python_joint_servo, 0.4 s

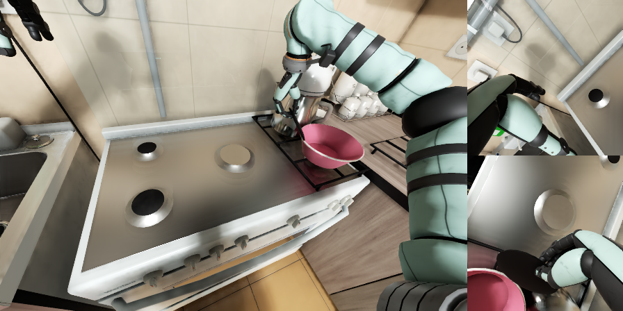R joints 111 78 -71 82 150 -138 16, 548 -375 198, -20 -65 -74, 35 65 -67, 0, tips 13 41 102, 18 53 105, 3 55 104. L joints 132 58 -66 86 131 -123 100, 561 115 345, 0 1 -100, -100 0 0, 81, tips 13 10 103, 18 -89 104, 3 -90 105. Torso joints 158. Camera 226 -35 402, 66 -33 -68, -37 -92 10
right.servo_j([1.938, 1.356, -1.241, 1.432, 2.616, -2.407, 0.272])
right.gripper.move(0.000)
right.move_thumb(0.013, 0.041, 0.102)
right.move_index(0.018, 0.053, 0.105)
right.move_middle(0.003, 0.055, 0.104)
left.servo_j([2.306, 1.014, -1.149, 1.497, 2.284, -2.152, 1.743])
left.gripper.move(0.081)
left.move_thumb(0.013, 0.010, 0.103)
left.move_index(0.018, -0.089, 0.104)
left.move_middle(0.003, -0.090, 0.105)
torso.move(0.158)

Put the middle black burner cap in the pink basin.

right.servo_j([1.839, 1.562, -1.157, 1.431, 2.586, -2.418, 0.196])
right.move_thumb(0.019, 0.067, 0.084)
right.move_index(0.017, 0.029, 0.093)
right.move_middle(0.004, 0.044, 0.100)
left.servo_j([2.308, 1.015, -1.149, 1.496, 2.285, -2.153, 1.743])
